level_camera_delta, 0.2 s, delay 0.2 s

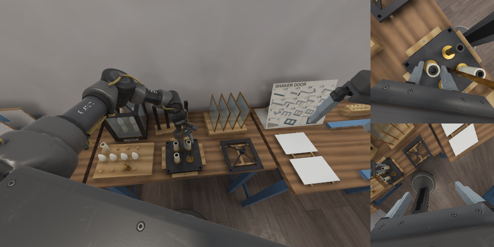R 392 267 215, 0 100 0, 97 0 -25, 110. L 19 693 395, 28 91 -29, -71 0 -70, 42. Base. Head 14 52. Camera 773, 0 79 62, 100 0 0

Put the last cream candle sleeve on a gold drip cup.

R500500500 L470444518501484501500 B500500500
